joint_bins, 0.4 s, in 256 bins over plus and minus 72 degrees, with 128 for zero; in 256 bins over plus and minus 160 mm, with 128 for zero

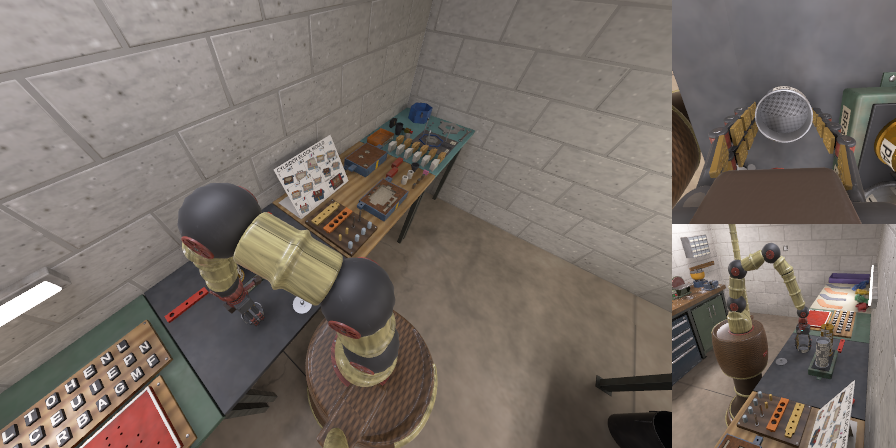R joints -18 13 46 102 1 20 -73, 453 138 53, 0 0 -100, 100 0 0, 79. Torso joints 276. Base. Camera 27 137 960, 40 -48 -79, -77 -64 1

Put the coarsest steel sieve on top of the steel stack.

136 116 119 132 128 144 121 133 128 128 128 128
